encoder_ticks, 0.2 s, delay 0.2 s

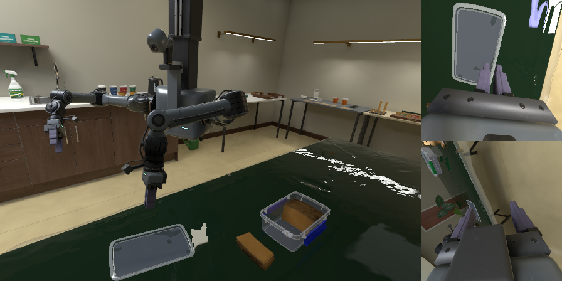R joints 66 86 -56 106 -57 23 162, 513 -384 184, 47 56 -68, -48 -49 -73, 76. L joints 116 32 -119 88 -69 13 -74, 598 217 130, 20 -1 -98, -63 -76 -13, 12. Torso joints 273. Base. Camera 1106 645 606, -87 -36 -34, -41 91 6
2805,3027,1406,3257,1400,2306,3893,76,3367,2407,699,3052,1262,2195,1202,12,273,0,0,2048

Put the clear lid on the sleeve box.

2805,3027,1407,3257,1398,2306,3893,76,3367,2409,700,3053,1263,2194,1203,12,273,0,0,2040
